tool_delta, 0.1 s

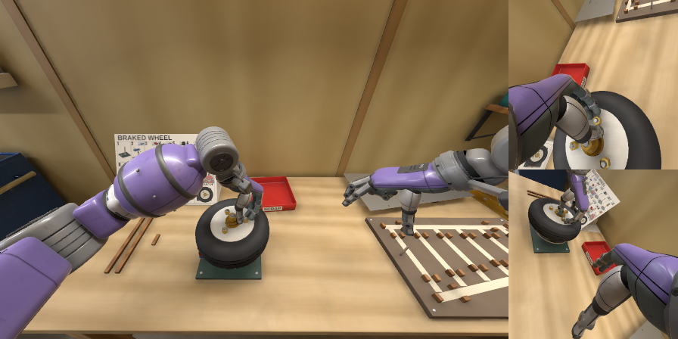R 266 290 252, 0 100 0, -71 0 71, 96, tips 15 -12 123, 23 106 124, 6 106 125, -10 40 66. L -23 363 306, -17 97 -19, -66 -25 -71, 19, tips 15 -29 124, 24 -64 126, 6 -64 126, -10 -40 66. Base. Head 0 34. Camera 1360, 0 56 83, 100 0 0

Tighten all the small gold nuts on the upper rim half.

R500500500t500500500i500500500m501500500r500500500 L500499501500501497502t501499500i500497501m500500500r500500500 B500500500
